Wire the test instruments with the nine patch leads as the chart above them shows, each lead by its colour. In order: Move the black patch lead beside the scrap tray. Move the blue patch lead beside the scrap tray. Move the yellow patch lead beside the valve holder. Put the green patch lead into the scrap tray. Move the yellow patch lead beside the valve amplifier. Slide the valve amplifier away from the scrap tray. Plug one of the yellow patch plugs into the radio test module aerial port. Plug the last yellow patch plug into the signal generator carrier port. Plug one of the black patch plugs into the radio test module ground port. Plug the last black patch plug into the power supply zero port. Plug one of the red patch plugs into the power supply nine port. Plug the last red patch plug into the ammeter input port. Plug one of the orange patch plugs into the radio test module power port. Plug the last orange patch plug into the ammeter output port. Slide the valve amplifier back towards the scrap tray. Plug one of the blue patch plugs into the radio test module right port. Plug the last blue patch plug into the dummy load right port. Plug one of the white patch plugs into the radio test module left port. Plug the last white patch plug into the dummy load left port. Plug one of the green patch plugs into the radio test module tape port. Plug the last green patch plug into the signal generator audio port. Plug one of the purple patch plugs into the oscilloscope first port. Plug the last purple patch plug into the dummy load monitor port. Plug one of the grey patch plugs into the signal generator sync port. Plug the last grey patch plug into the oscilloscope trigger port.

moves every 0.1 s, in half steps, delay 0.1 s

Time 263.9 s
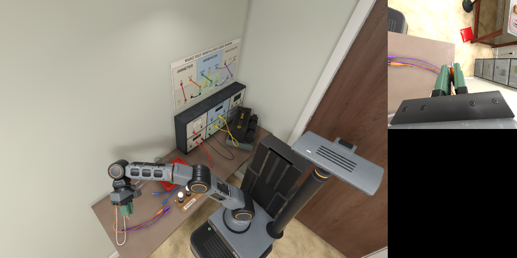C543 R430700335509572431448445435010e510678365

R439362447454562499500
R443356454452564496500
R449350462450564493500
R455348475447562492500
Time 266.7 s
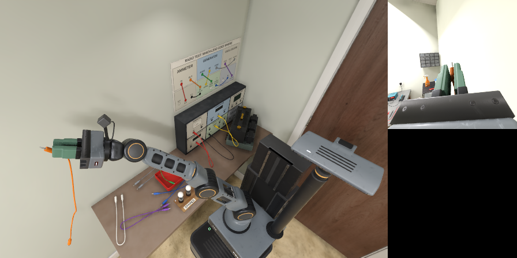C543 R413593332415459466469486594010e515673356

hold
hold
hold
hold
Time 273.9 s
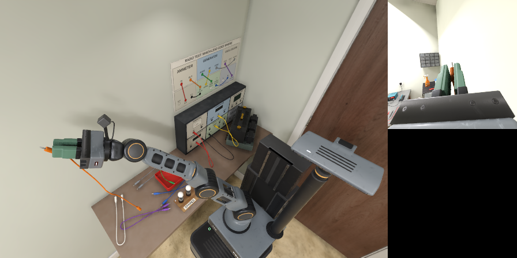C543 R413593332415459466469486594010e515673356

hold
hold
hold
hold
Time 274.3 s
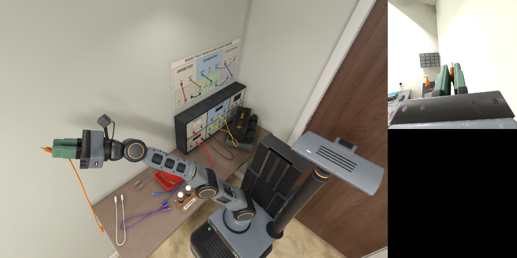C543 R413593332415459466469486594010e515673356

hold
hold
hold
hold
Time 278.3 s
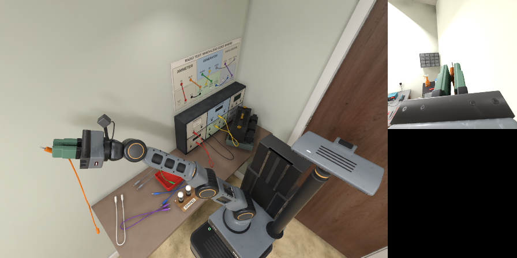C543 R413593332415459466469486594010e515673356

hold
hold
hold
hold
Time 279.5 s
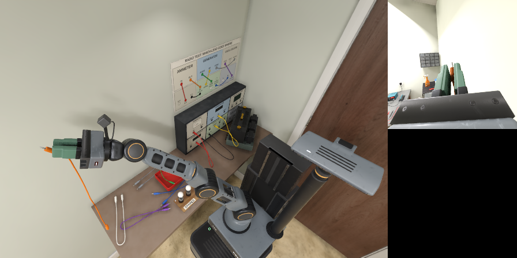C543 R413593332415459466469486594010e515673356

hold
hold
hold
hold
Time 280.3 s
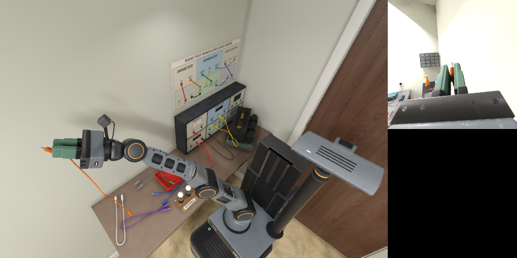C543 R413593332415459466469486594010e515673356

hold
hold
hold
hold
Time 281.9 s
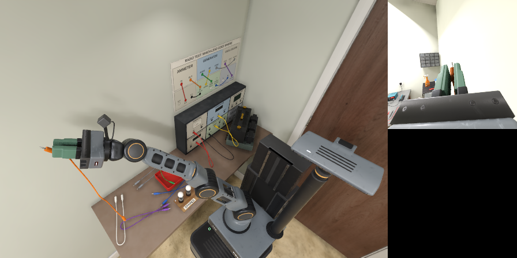C543 R413593332415459466469486594010e515673356

hold
hold
hold
hold
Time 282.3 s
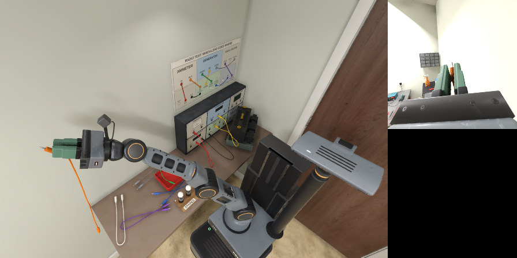C543 R413593332415459466469486594010e515673356

hold
hold
hold
hold
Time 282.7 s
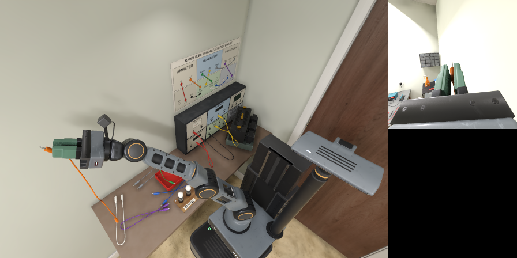C543 R413593332415459466469486594010e515673356

hold
hold
hold
hold
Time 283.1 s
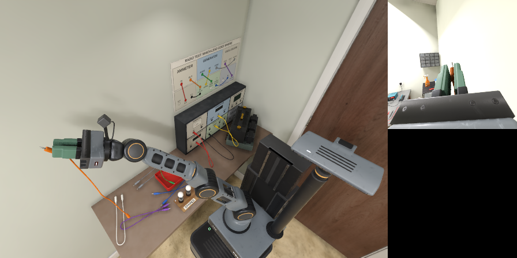C543 R413593332415459466469486594010e515673356

hold
hold
hold
hold
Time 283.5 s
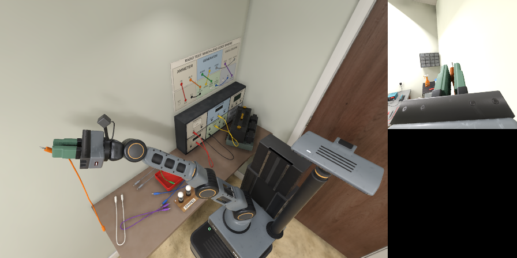C543 R413593332415459466469486594010e515673356

hold
hold
hold
hold
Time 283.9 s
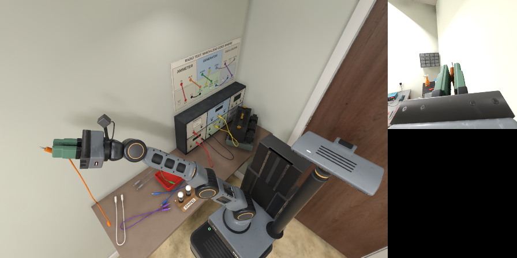C543 R413593332415459466469486594010e515673356

hold
hold
hold
hold
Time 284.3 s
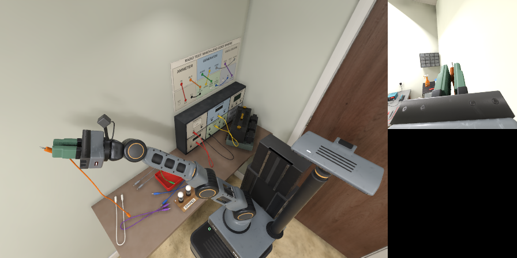C543 R413593332415459466469486594010e515673356

hold
hold
hold
hold
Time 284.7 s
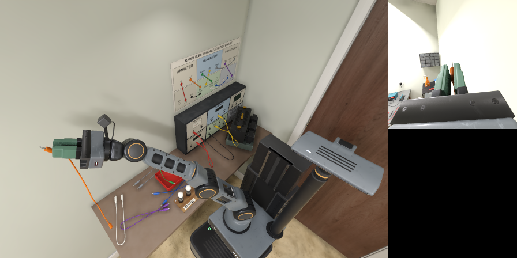C543 R413593332415459466469486594010e515673356

hold
hold
hold
hold
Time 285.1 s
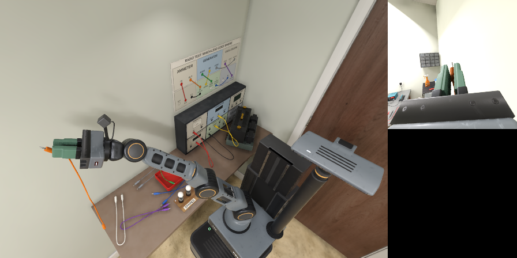C543 R413593332415459466469486594010e515673356

hold
hold
hold
hold
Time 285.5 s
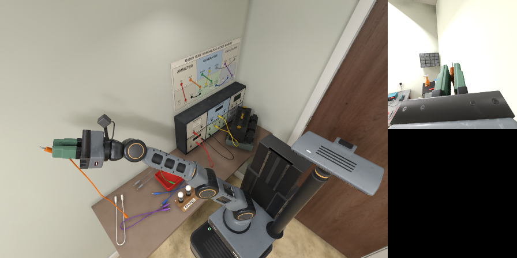C543 R413593332415459466469486594010e515673356

hold
hold
hold
hold
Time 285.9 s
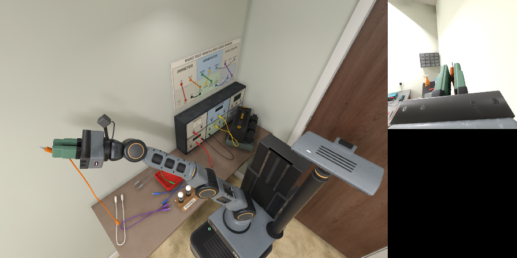C543 R413593332415459466469486594010e515673356

hold
hold
hold
hold
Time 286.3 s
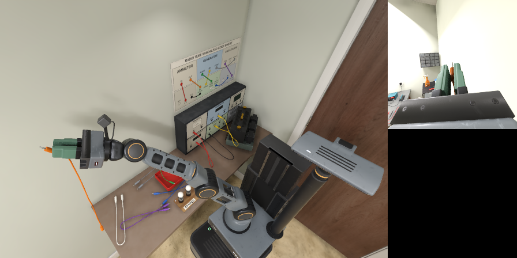C543 R413593332415459466469486594010e515673356

hold
hold
hold
hold
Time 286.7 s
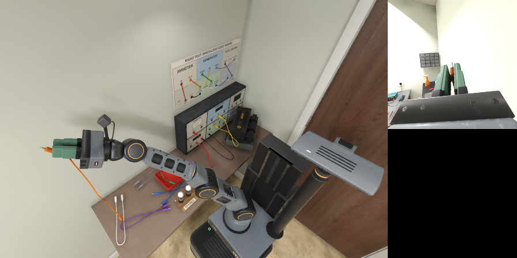C543 R413593332415459466469486594010e515673356

hold
hold
hold
hold
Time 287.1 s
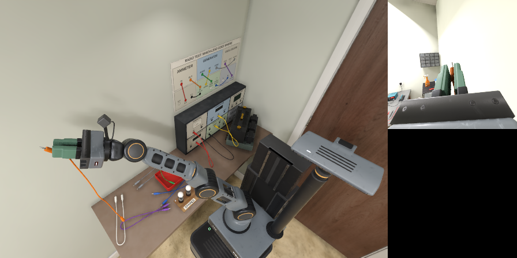C543 R413593332415459466469486594010e515673356

hold
hold
hold
hold
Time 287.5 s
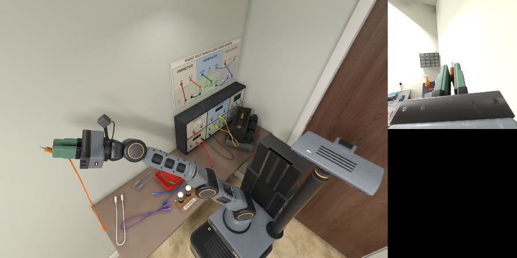C543 R413593332415459466469486594010e515673356

hold
hold
R510500512503500493500
R522500526507500488500
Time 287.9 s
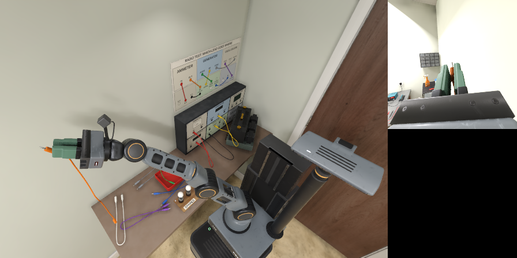C543 R412593332415460466469486594010e517672357

R540494543507500486500
R548496555509502485500
R558492567507506486500
R567490576507510488500
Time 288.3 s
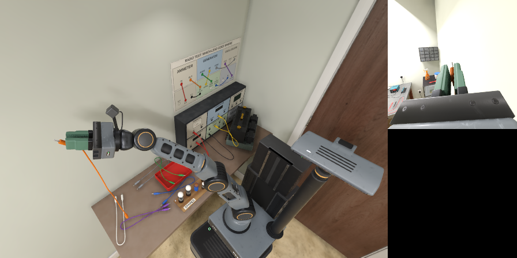C543 R421593342411470464468484593010e531663362

R571492578507510488500
R572496580508512487500
R577504584509514485500
R583512589510516482500
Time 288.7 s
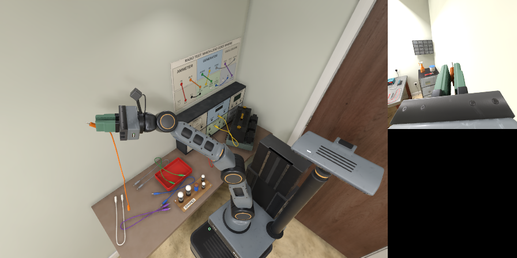C543 R436591358407480470474481595010e548657365

R590516594510520482500
R594518599508522483500
R606518607507524486500
R620516613507526488500
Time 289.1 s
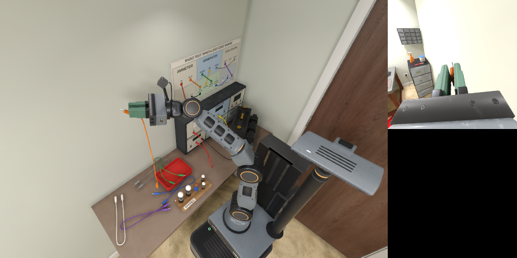C543 R456594378402493483485478596010e565655362

R641514616508534494500
R657512615511544498500
R657510600512550504500
R639510581513552506500
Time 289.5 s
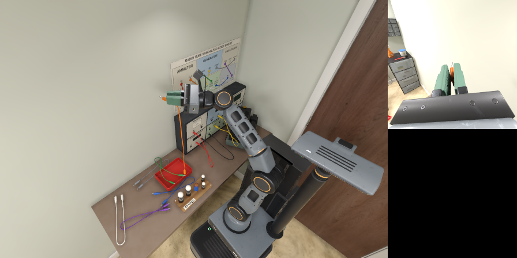C543 R487597402400496508509473596010e575657346

R614510564514552507500
R592506552513550508500
R570506540511546505500
R553508530509540503500
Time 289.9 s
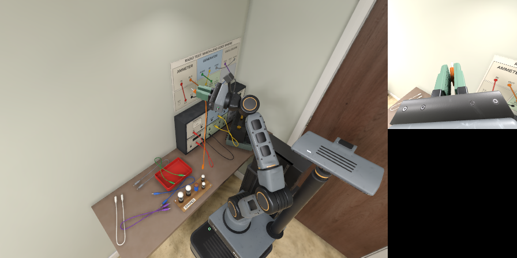C543 R510599414410488541543466584010e574662332

R549510523509536503500
R553512525509536503500
R556512527509536503500
R557508532511536505500
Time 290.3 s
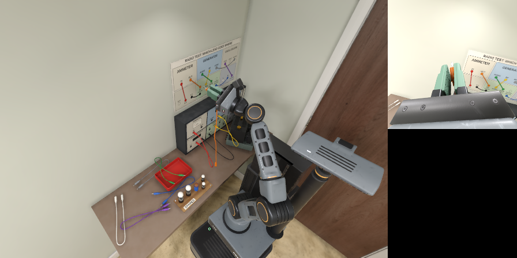C543 R521602419424483562563462567010e572665324

R549504527511530505500
R536502522508522504500
R519502511504512502500
hold
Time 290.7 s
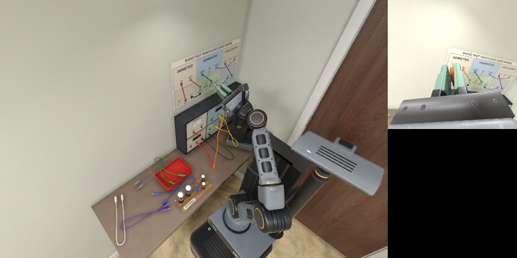C543 R530603424437476574576460551010e570667321

hold
hold
hold
hold
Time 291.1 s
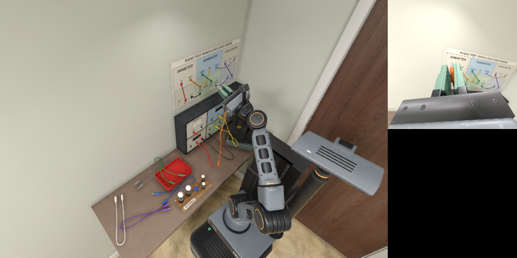C543 R530603424438476575576460551010e570667321

hold
hold
hold
hold
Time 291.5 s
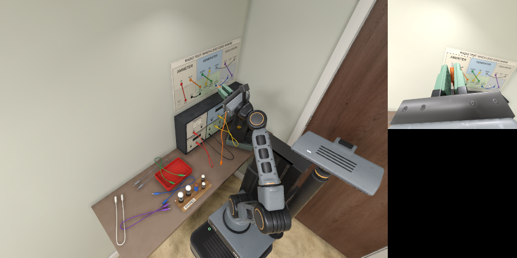C543 R530603424438476575576460551010e570667321

hold
hold
hold
hold
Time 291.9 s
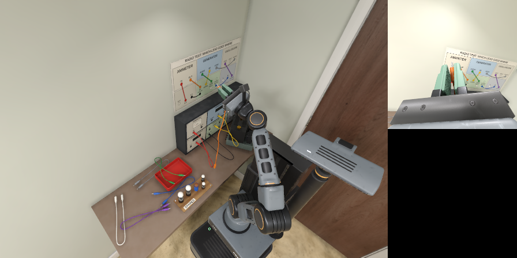C543 R530603424438476575576460551010e570667321

hold
hold
hold
hold
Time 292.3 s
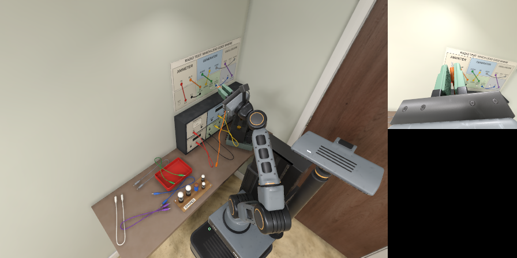C543 R530603424438476575576460551010e570667321

hold
hold
hold
hold
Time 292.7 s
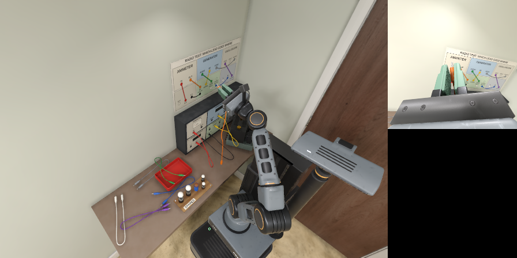C543 R530603424438476575576460551010e570667321

hold
hold
hold
hold
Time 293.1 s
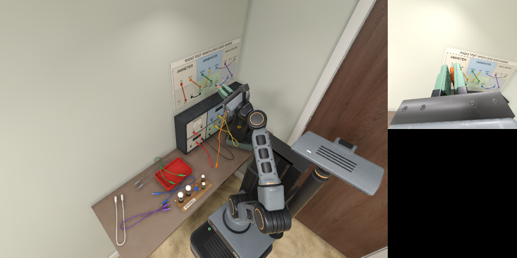C543 R530603424438476575576460551010e570667321

hold
hold
hold
hold
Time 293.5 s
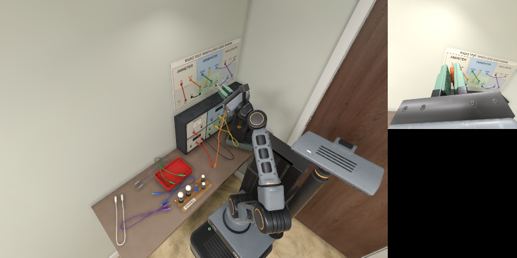C543 R530603424438476575576460551010e570667321

hold
hold
hold
hold
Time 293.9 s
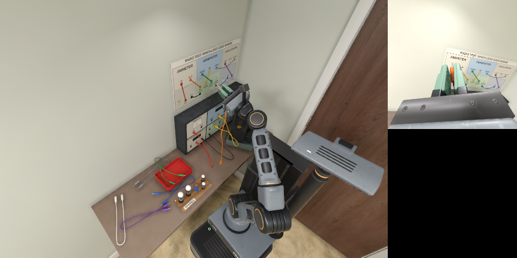C543 R530603424438476575576460551010e570667321

hold
hold
hold
hold
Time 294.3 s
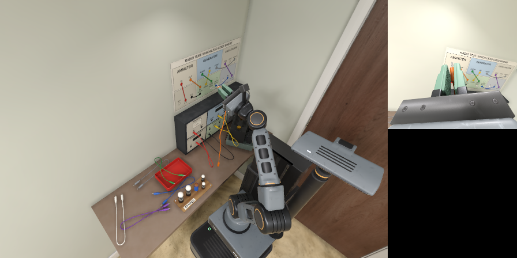C543 R530603424438476575576460551010e570667321

hold
hold
hold
hold
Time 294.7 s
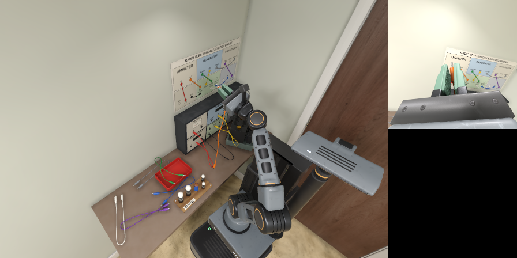C543 R530603424438476575576460551010e570667321

hold
hold
hold
hold
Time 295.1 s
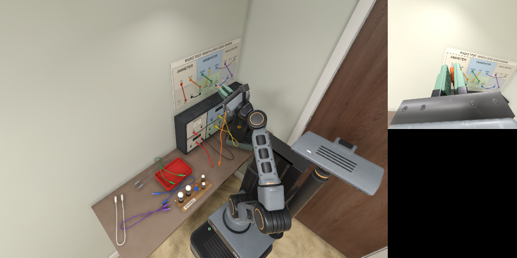C543 R530603424438476575576460551010e570667321

hold
hold
hold
hold
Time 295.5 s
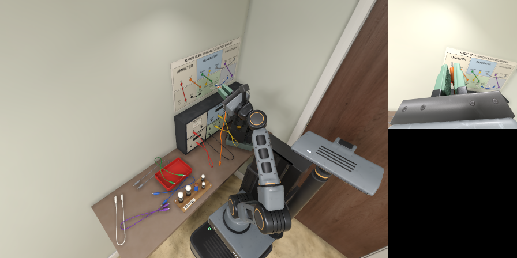C543 R530603424438476575576460551010e570667321

hold
hold
hold
hold
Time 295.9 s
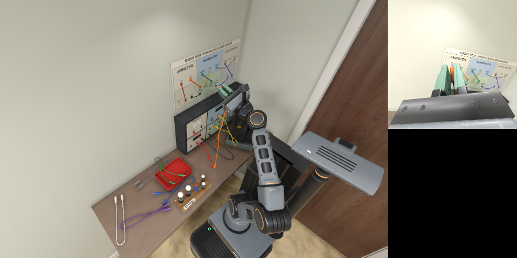C543 R530603424438476575576460551010e570667321

hold
hold
hold
hold
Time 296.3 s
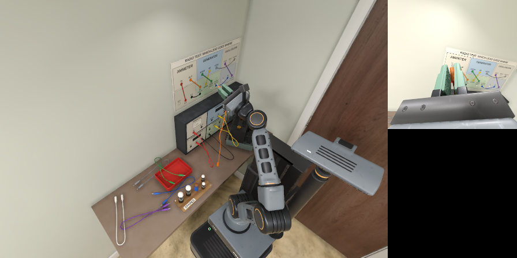C543 R530603424438476575576460551010e570667321

hold
hold
hold
hold
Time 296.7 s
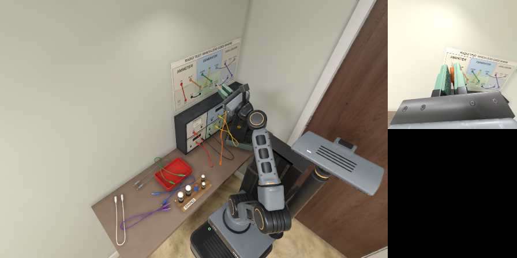C543 R530603424438476575576460551010e570667321

hold
hold
hold
hold
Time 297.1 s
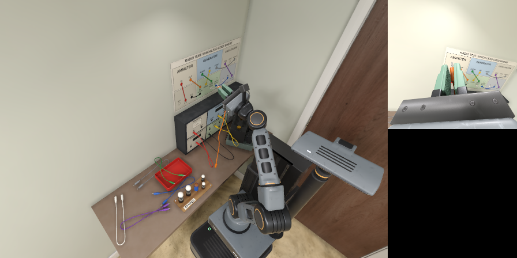C543 R530603424438476575576460551010e570667321

hold
hold
hold
hold
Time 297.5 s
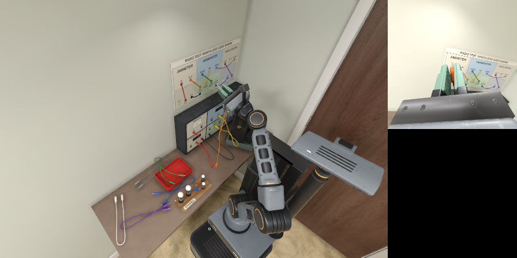C543 R530603424438476575576460551010e570667321

hold
hold
hold
hold
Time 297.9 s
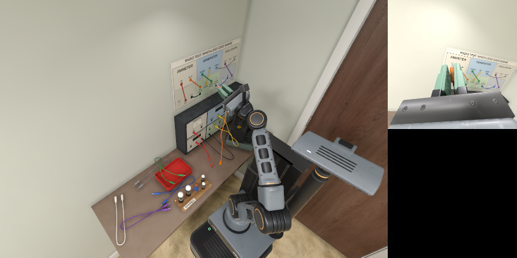C543 R530603424438476575576460551010e570667321

hold
hold
hold
hold
